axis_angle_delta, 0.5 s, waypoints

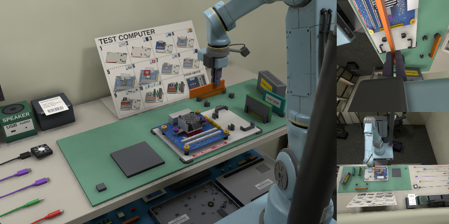R 460 -72 183, 0 0 -100, 100 -3 0, 5. Base. Camera -257 564 625, 73 -46 -50, -55 -84 -2

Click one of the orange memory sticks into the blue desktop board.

position: -4.4 6.0 -7.1; rotation: 0.69 0.71 -0.15 0.3; gripper: 0.0
